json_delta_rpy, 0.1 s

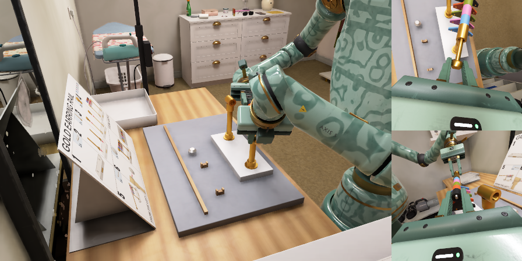R 320 -226 1010, 41 91 2, 91 -41 0, 20. L 402 -41 1015, -23 -52 -82, -91 41 0, 24. Base. Camera 732 465 1387, -28 -81 -51, -94 34 -2

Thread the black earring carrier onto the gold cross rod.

{"right": {"grip": 0.13}, "left": {"grip": 0.13}}
